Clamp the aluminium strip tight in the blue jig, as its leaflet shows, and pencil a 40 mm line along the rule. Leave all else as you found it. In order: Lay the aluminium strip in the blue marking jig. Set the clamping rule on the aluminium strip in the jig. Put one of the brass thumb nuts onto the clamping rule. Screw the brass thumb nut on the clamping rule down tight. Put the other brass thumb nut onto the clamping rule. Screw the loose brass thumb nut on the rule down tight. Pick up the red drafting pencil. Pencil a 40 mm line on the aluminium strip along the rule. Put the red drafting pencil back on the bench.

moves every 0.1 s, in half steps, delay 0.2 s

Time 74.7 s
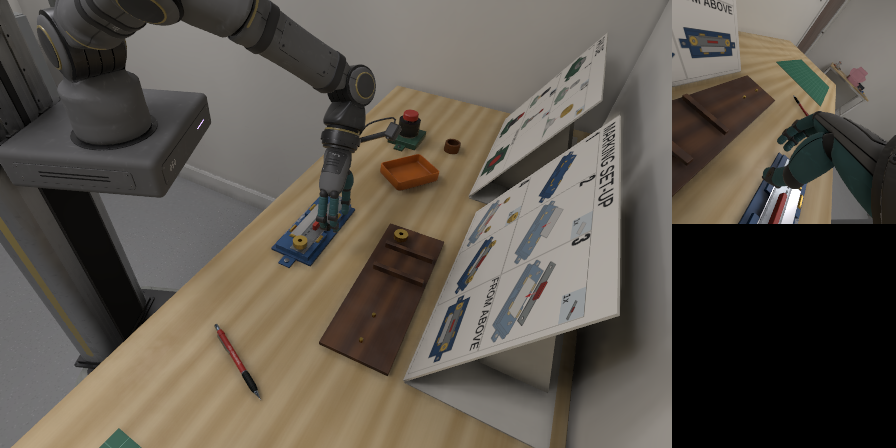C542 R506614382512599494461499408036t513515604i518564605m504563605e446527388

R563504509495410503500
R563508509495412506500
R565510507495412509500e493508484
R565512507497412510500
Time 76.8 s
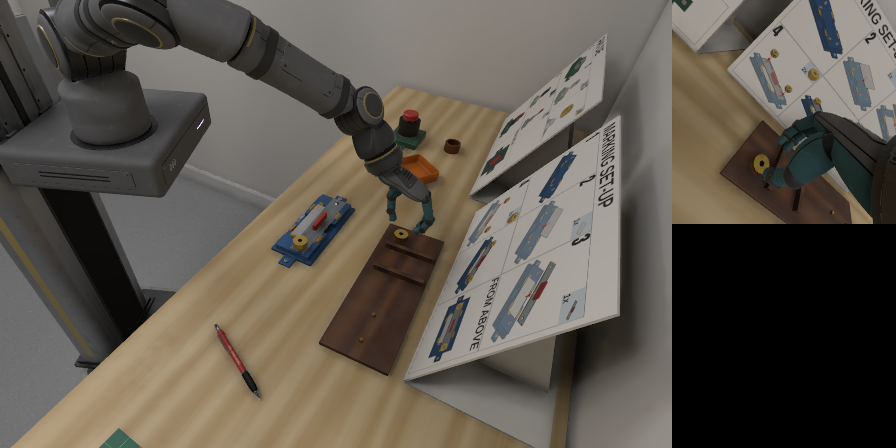C542 R536621387500600500587500450036t513515604i518564605m504563605e446533384

R499538502
R499528502
hold
hold
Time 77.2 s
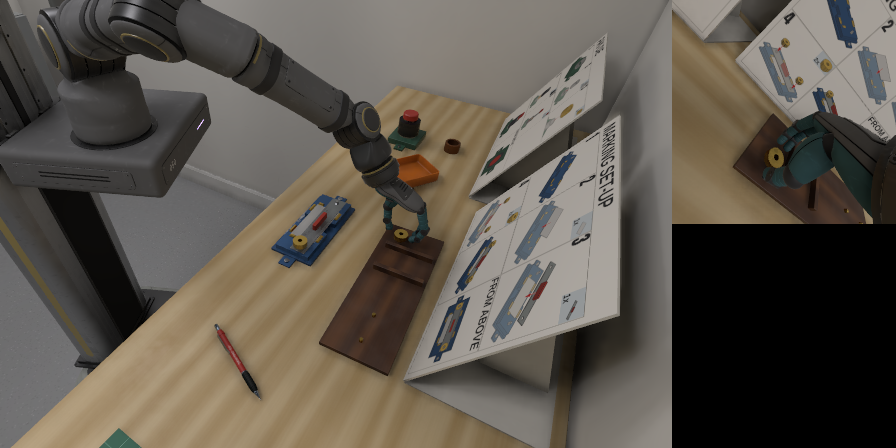C542 R535627388500600500587500450036t513515604i518564605m504563605e447537383

Rt500503500i500497500m500497500
Rt500505500i500495500m500495500
hold
Rt500504500i500495500m500495500
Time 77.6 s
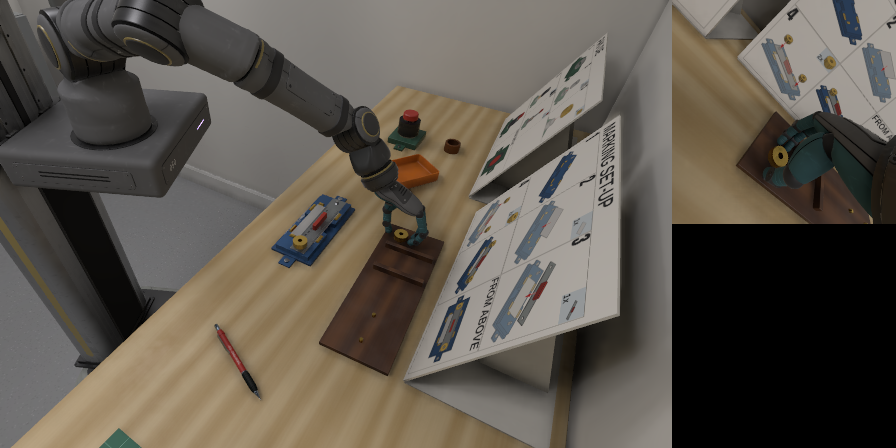C542 R535628388500600500587500450033t513516604i518563605m504562605e448538383

Rt500504500i500495500m500495500
Ri500495500m500495500
Rt500504500i500495500m500495500
Rt500499500i500495500m499500500
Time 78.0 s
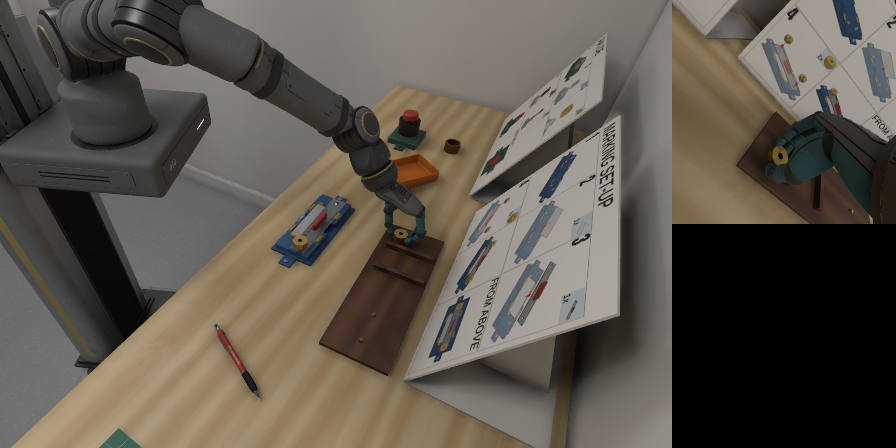C542 R535629388500600500587500450022t513521604i518556605m504556606e448538383

Rt500503499i500498499m500499499
Rt500509498i499496499m500497499
Rt501514497i499495498m500496499
Rt501510498i499496499m500497499
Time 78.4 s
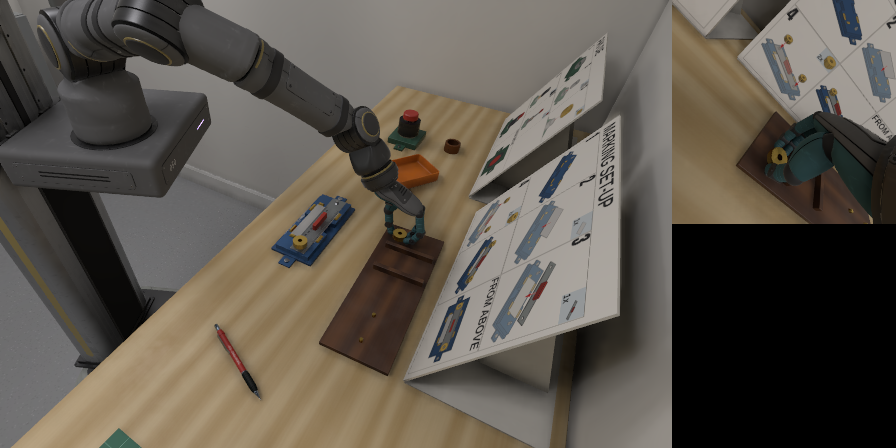C542 R535628388500600500587500450021t513521604i518554605m503555605e448538383

R500498500t501510498i500494499m500496499
R501490498i500494498
R501480498t500509498
R501468498
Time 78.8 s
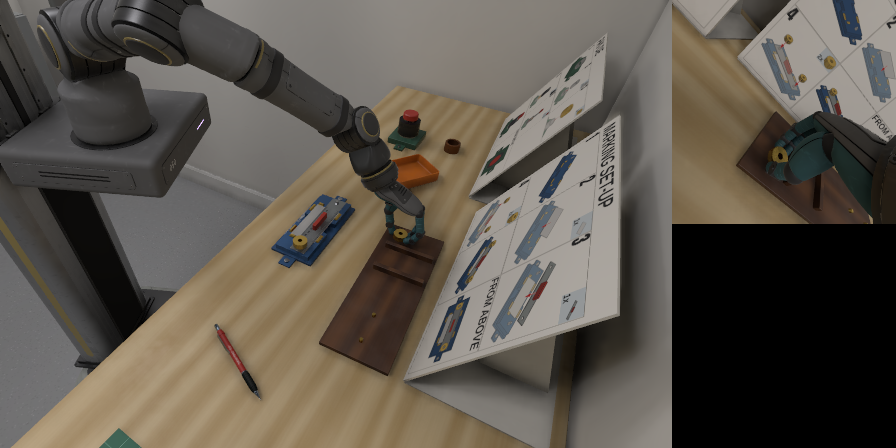C542 R535628388500600500587500450019t513523604i518555606m503555606e448538383

R500460500
R500452500
R500450500
R500460500
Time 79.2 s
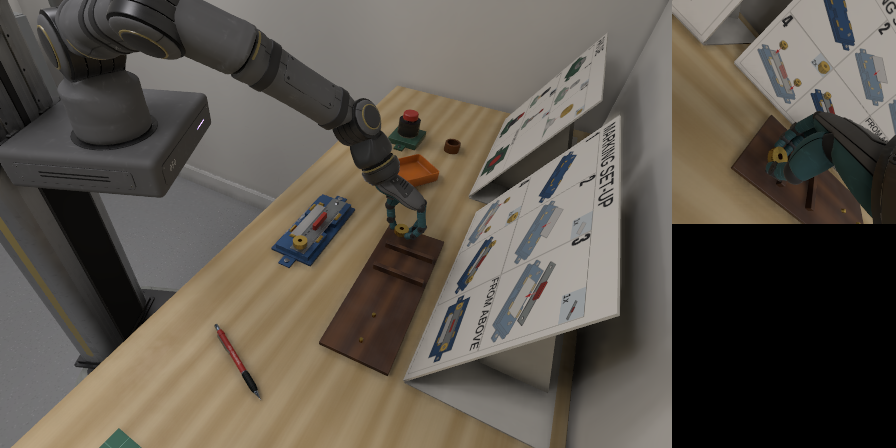C542 R535624388500600500587500450019t513523604i518554605m503555606e447536383

hold
hold
hold
hold
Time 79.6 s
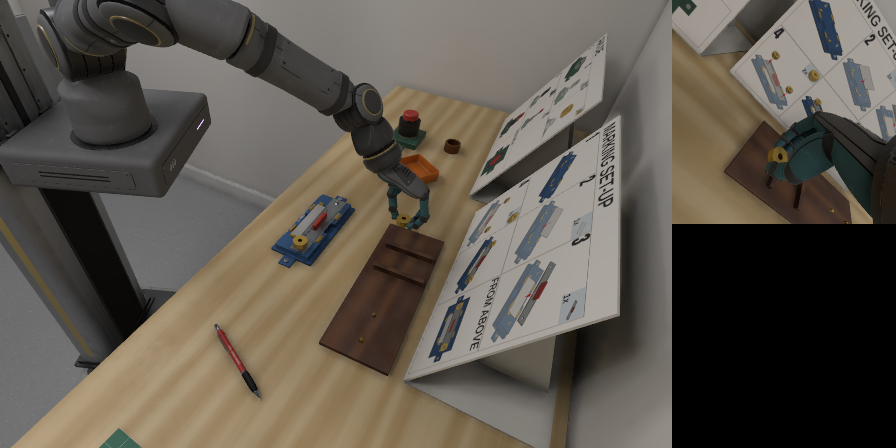C542 R535619388500600500587500450019t513523604i518554605m503555606e445532384

hold
R485498511498484496500
R469498521496466492500
R446496536495444488500e451464474
R432496547495428488500e438462469
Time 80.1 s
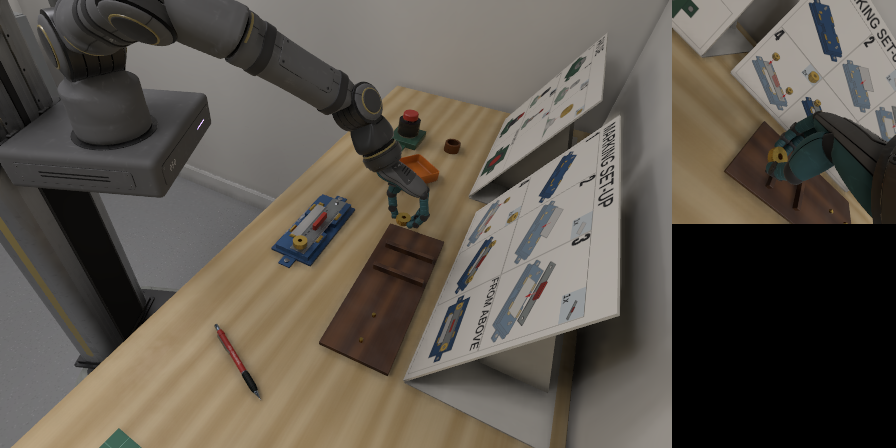C542 R535618389500600500588500453019t513523604i518554605m503555606e445532384

R421498557493416489500t501510498m500495498e433466467
R416500560494410492500t501511497i499493499e438468474
R414506561497406497500t501513496i499492498m500494497
R416512563499406504500
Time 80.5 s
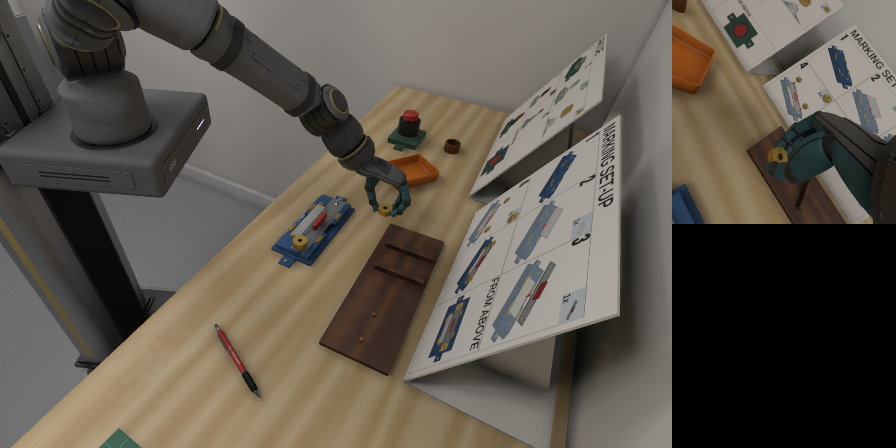C542 R526618395507600498599492486019t513523605i518554605m503554606e437526380

R419516560499408510500
R426516558498412514500m501495498
R436514545498424514500
R449510536500440513500
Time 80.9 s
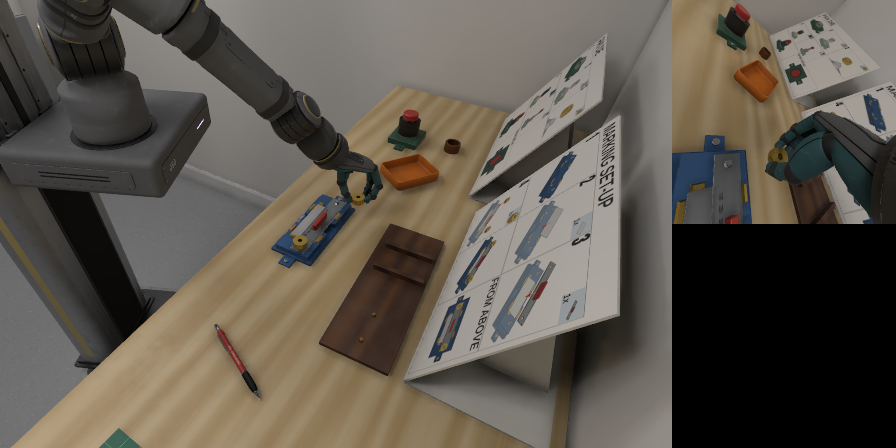C542 R514620404507600499594494533018t513523604i517554605m503554605e432520381

R466506521499460510500
hold
hold
hold
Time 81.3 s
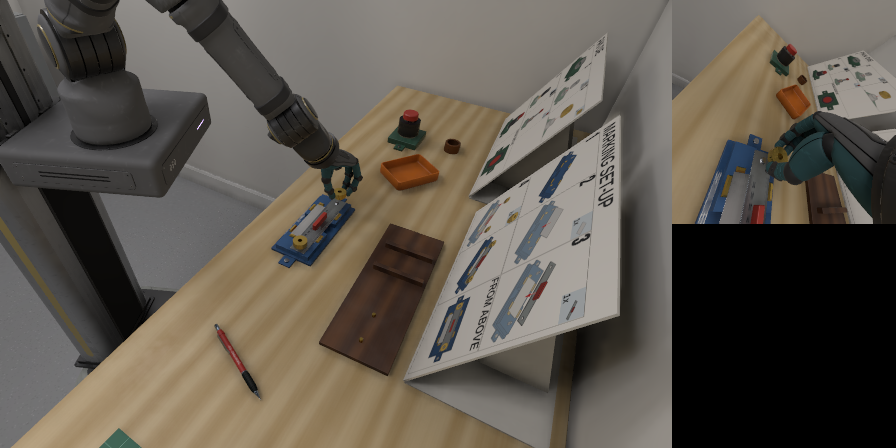C542 R506621410501600500580499560018t513523604i517554605m503554605e435515389

hold
hold
R500506500
R499512502
R499514502
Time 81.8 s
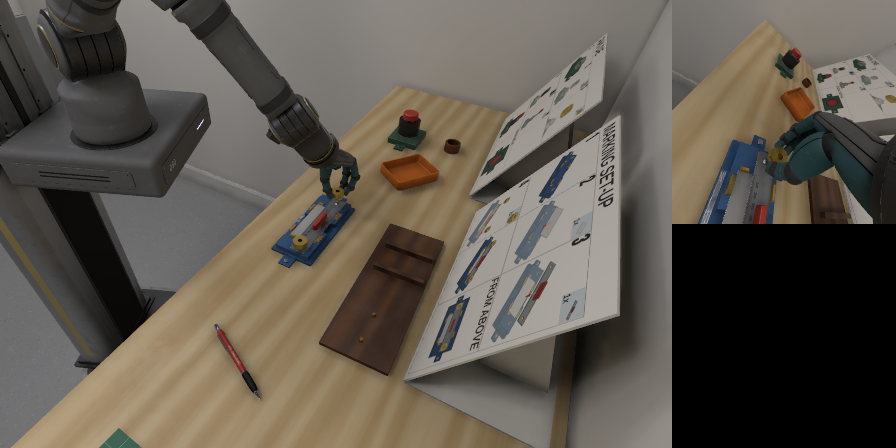C542 R505621410500600500578500562018t513523604i517554605m503554605e436515390

R499514502
R500512500
R500512500
hold
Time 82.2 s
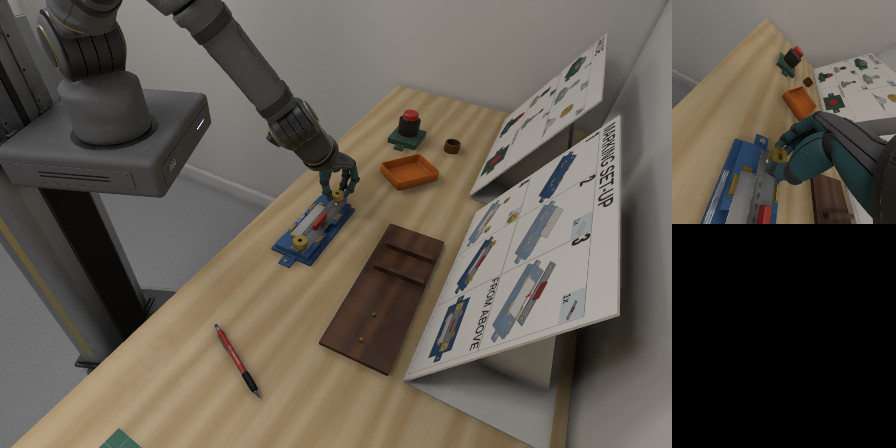C542 R505623411500600500578500562018t513523604i517554605m503554605e437516389

hold
hold
hold
R502500501501546498500t499509498i500494498m500496499
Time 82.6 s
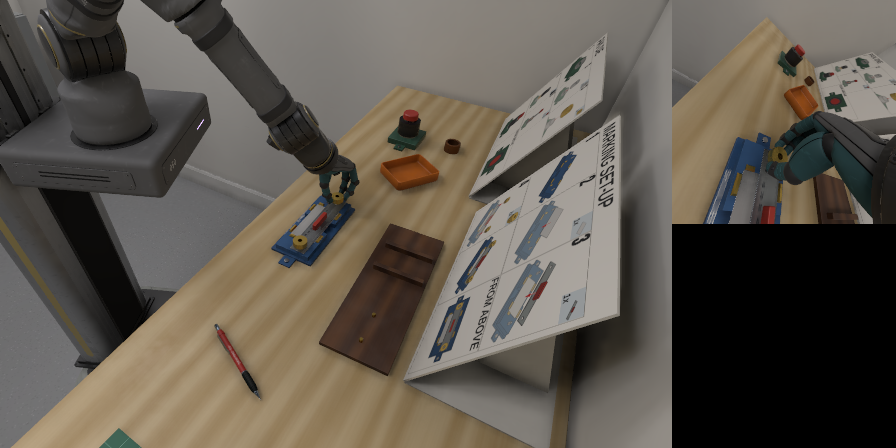C542 R505625411500600500578500562018t513523604i517554605m503554605e437517388

R500504500502592501500e450542416
R500500500502634501500i500495499
R500498497500652503500t501512497
R503492497500660500500t503513497i500495499
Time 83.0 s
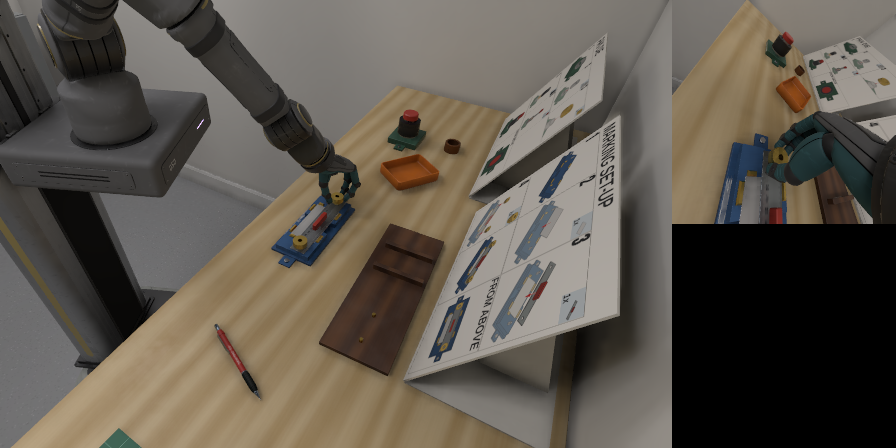C542 R505625411500600500591500542019t511522604i518553605m503554605e435518385

R503492497500664497500t504513497i499493498m501494498e552564497
R503494497498664496500e579554530
R503496497497664497500
R501496498497664500500e596556563
